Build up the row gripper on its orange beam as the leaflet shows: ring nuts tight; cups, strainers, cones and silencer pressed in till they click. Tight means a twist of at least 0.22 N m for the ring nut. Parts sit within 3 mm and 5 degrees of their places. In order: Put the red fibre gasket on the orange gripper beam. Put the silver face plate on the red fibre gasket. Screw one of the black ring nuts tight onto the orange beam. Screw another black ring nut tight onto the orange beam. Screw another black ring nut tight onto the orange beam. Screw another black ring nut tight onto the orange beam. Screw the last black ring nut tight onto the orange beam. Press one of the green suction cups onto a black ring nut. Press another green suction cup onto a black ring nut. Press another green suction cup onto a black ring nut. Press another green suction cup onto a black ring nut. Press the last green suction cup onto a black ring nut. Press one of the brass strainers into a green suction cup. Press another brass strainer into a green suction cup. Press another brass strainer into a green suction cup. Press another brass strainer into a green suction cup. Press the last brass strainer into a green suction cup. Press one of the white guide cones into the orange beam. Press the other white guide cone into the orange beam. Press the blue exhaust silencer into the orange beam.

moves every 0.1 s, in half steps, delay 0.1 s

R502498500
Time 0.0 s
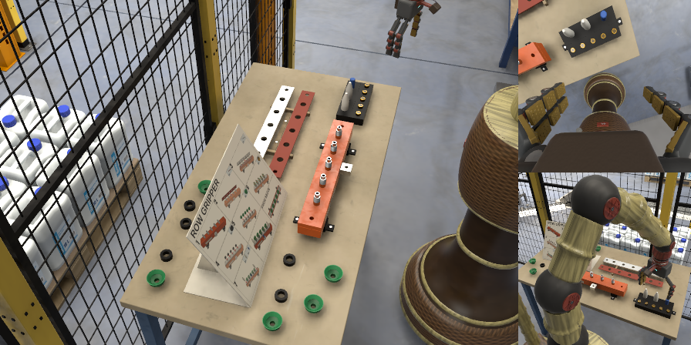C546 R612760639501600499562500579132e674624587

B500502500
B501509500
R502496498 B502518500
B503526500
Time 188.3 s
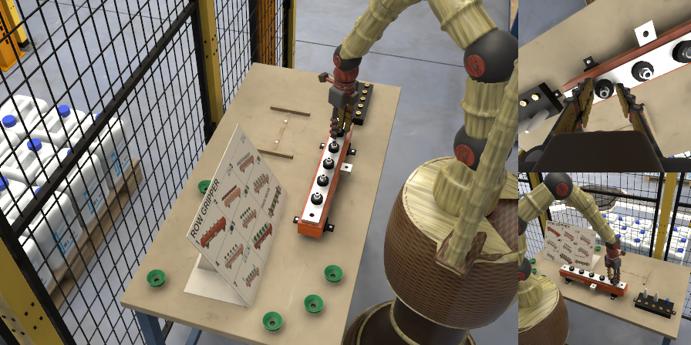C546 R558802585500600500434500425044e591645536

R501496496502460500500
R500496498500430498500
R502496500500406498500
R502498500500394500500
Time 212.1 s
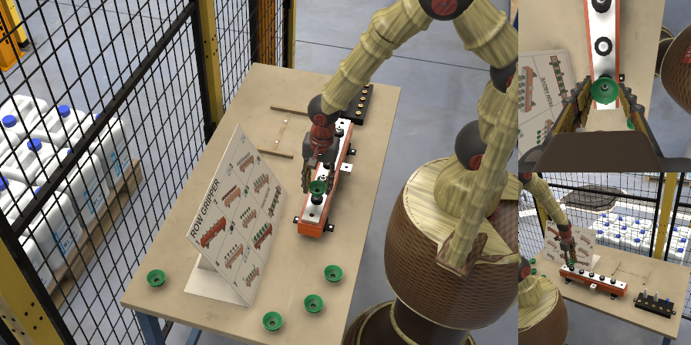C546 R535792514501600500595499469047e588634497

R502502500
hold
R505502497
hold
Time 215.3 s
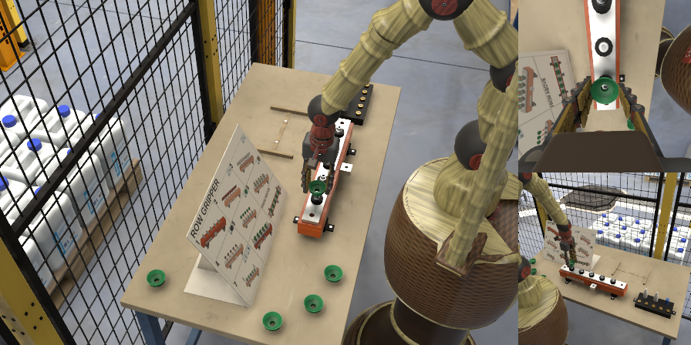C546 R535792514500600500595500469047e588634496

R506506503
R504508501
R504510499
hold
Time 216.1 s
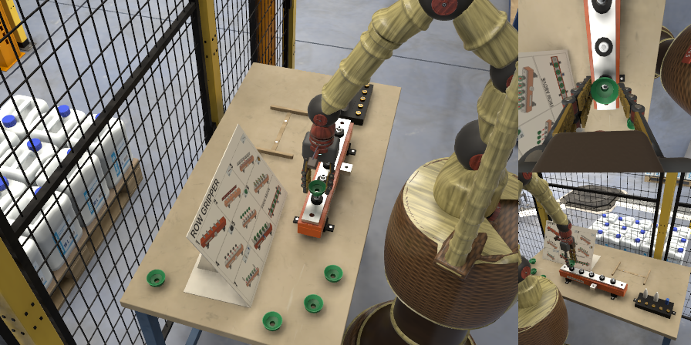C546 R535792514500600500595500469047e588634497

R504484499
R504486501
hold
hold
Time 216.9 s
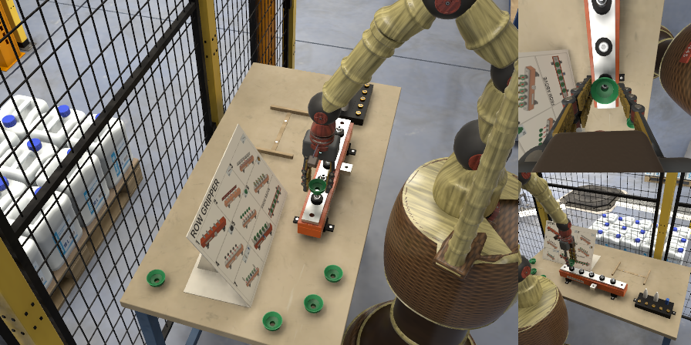C546 R535791514500600500595500469047e590633496

R504508501
R498502498
R501500496
R503500494
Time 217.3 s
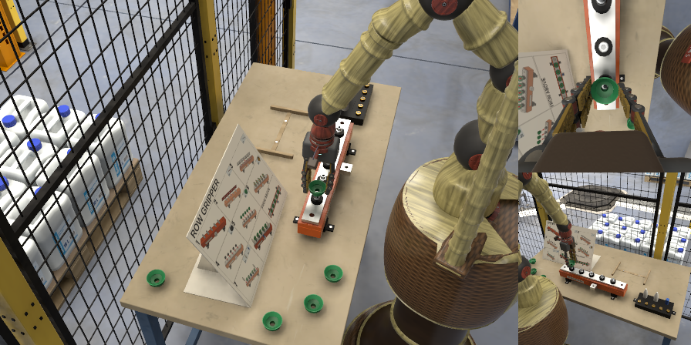C546 R535792514500600500595500469047e588634496

R506500497
R508500501
R507500505
R503500506
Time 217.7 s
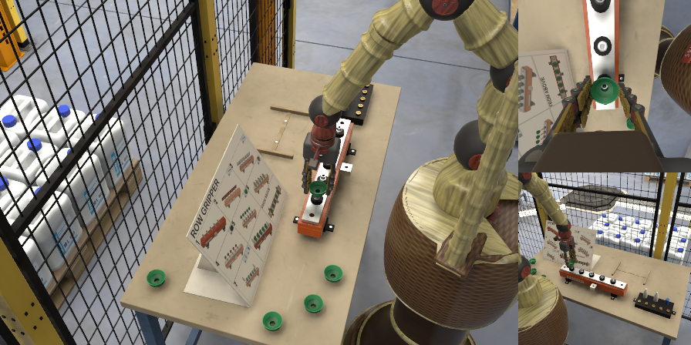C546 R536793514500600500595500469047e588634496

R500498502
R498498500
R500498498
R503496496
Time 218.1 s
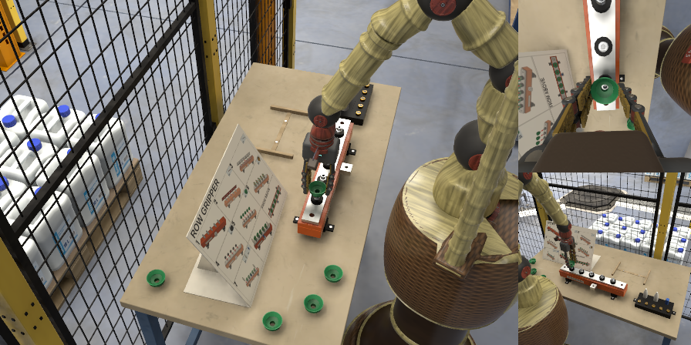C546 R535793514500600500595500469047e588634497

R506496497
R508498501
R505498505
R503498505
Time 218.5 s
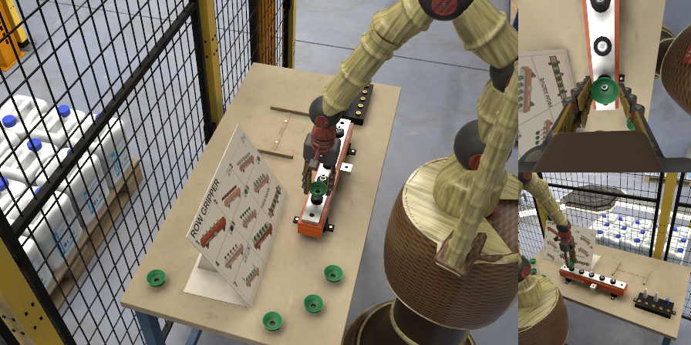C546 R536793514500600500595500469047e588634496

R499498504
R498498502
R500498498
R503498496
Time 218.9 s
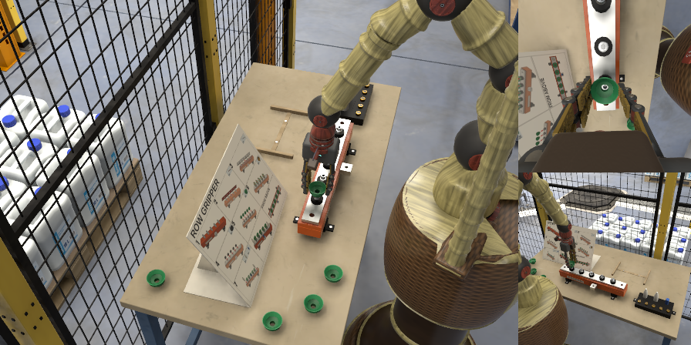C546 R535793514501600500595499469047e587634497

R504498499
R504500501
hold
hold
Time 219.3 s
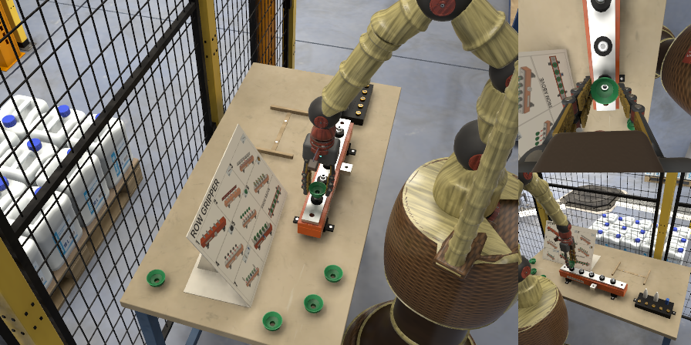C546 R535794514500600500595500469047e587634497

hold
hold
R504504501
R504512501
R502514500
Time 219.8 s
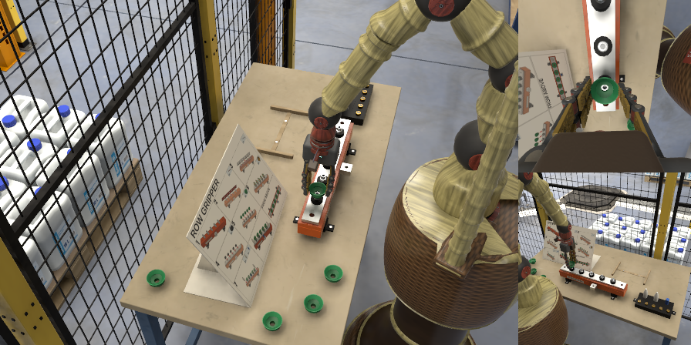C546 R536795514500600500595500469047e587635497

R502512500
R504516501
R504520503
R504522503
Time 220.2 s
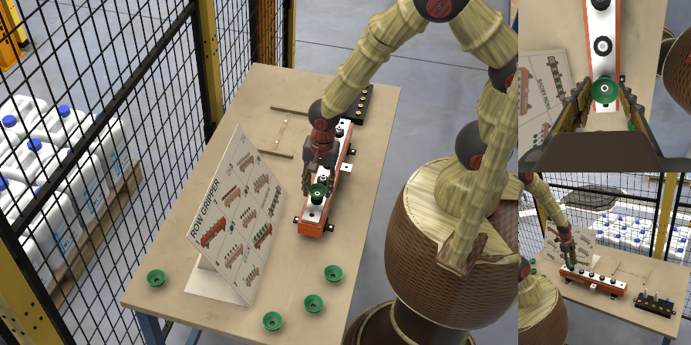C546 R535795514500600500595500469047e585635497

hold
hold
R504514501
R504506501
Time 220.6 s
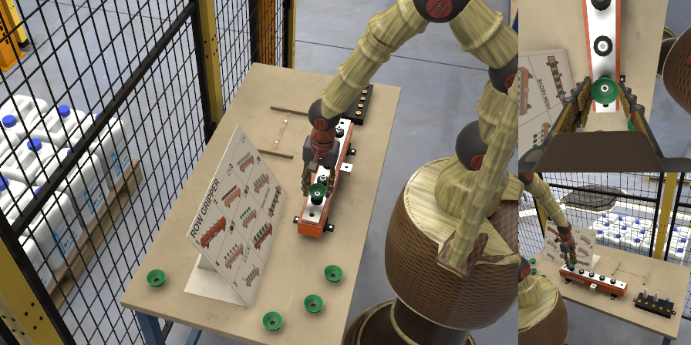C546 R535795514500600500595500469047e585636498

R504498501
R504492501
R504490501
hold
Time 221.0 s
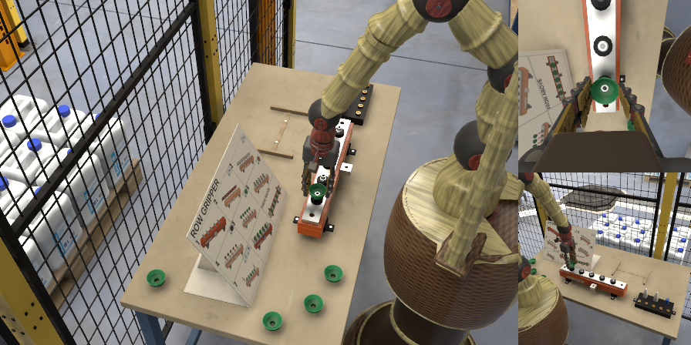C546 R535795514500600500595500469047e586635497

hold
R504490501500500500518
hold
hold
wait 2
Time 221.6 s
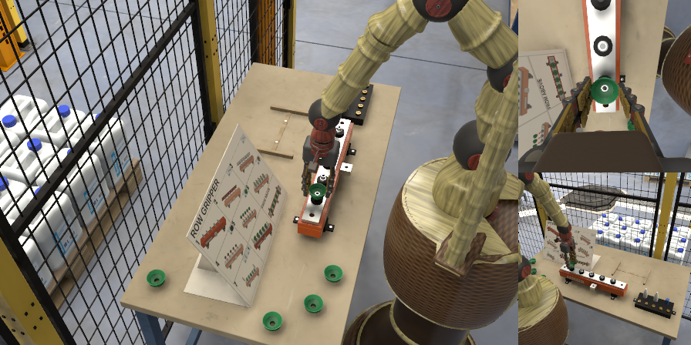C546 R535795514500600500595500469048e586635497

hold
hold
hold
R502490500
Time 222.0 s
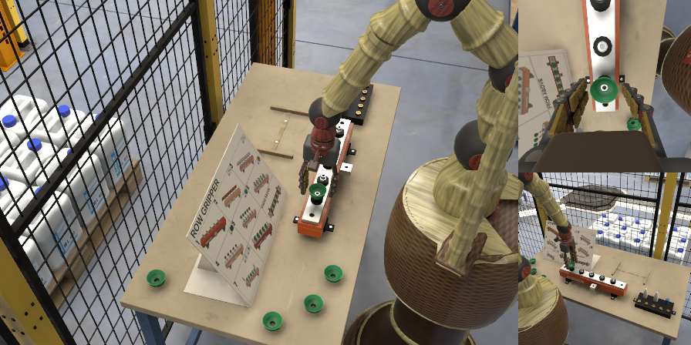C546 R536794514500600500595500469065e587635497

R504474501
R505462491
R508456471
R512468445500500500505
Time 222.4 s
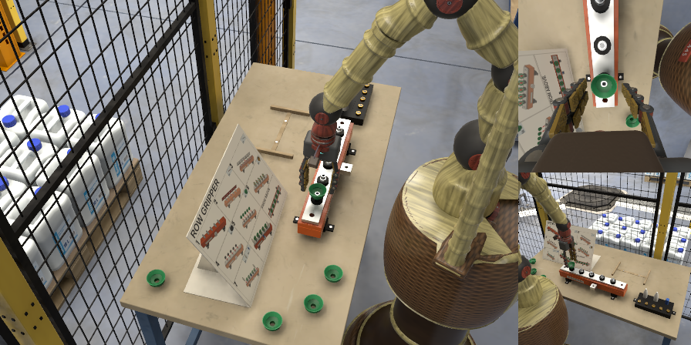C546 R536790513500600500595500469065e590633495

R513492425
R514518413
R517530409
R517532407
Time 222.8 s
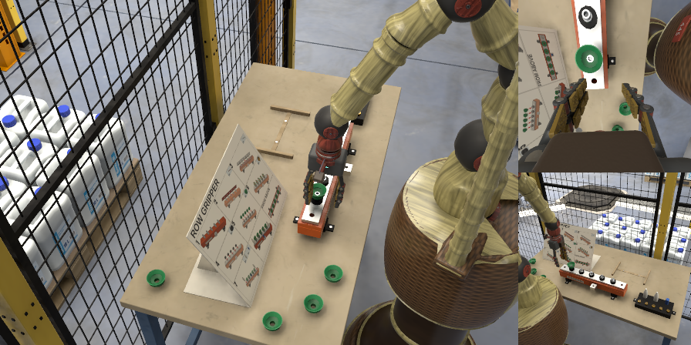C546 R538789497500600501595500469067e594631489

R519532408
R519534410
R518540416
R515544425
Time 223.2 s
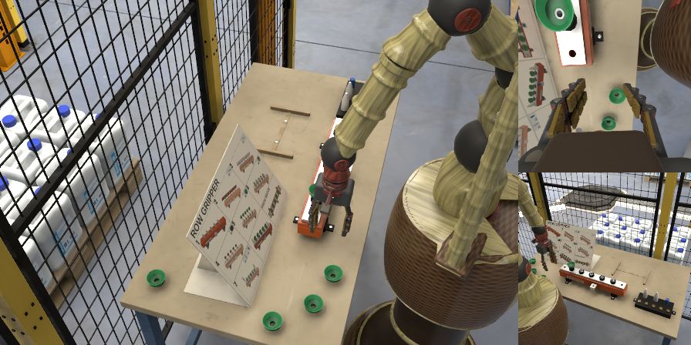C546 R541796478500600502595500469070e590633482

R513546435
R511544447
R510542457
R508538469
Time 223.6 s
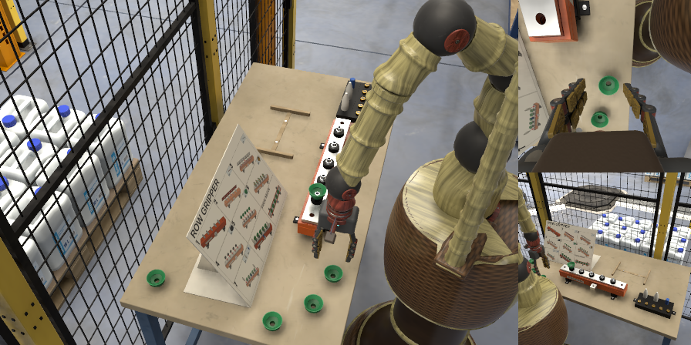C546 R543806465500600502595500469070e583639474

R507530481
R505518491
hold
R502498500498500502500
